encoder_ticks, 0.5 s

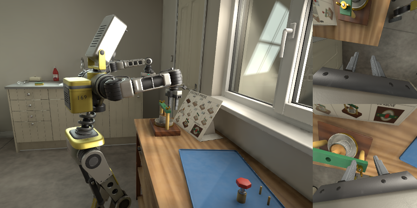R joints 101 20 -102 74 103 -85 -132, 520 -90 199, -1 0 -100, 8 -100 0, 50. L joints 106 37 -96 67 100 -98 -89, 549 266 281, 0 0 -100, -89 46 -1, 36. Torso joints 425. Base. Camera -328 -1094 546, 56 79 -24, 82 -57 3
3200,2278,882,2894,3219,1080,543,50,3253,2475,955,2805,3187,932,1041,36,425,0,0,2048

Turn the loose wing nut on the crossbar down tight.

3227,2377,872,3081,3212,1099,656,50,3253,2474,956,2802,3187,932,1039,36,424,0,0,2048
